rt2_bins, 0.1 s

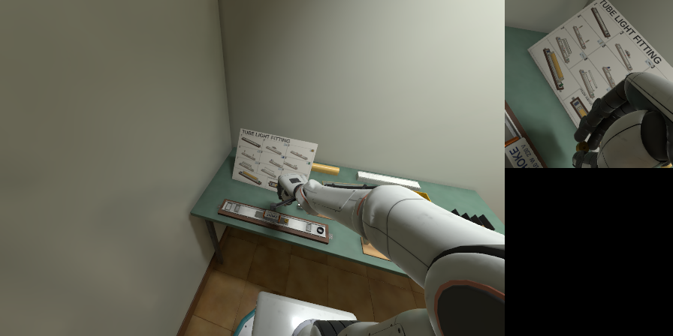R 536 134 126, 19 1 -98, 92 35 18, 10, tips 21 48 177, 34 80 178, 9 80 178, -14 57 90, -30 56 82. Base. Camera 23 174 752, 73 15 -67, 20 -98 0

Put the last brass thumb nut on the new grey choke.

0 123 146 124 128 134 130 241 128 128 128 128 128 128 128 128 128 128 128 128 128 128 128 128 128 128
